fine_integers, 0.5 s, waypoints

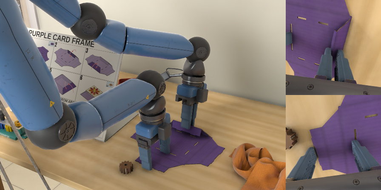R 425 13 12, 2 1 -100, 83 56 2, 74. L 562 104 31, -22 -15 -96, 80 54 -26, 12. Base. Camera 131 -884 710, 25 84 -47, 94 -32 -7
42534,1332,1243,14739,27641,268,7424,56161,10424,3138,-14074,-26469,3556,1195,0,0,0

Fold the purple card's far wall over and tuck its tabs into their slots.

42487,1342,629,14762,27716,150,7500,56018,10284,2850,-14246,-26763,2806,906,-10,-4,-4
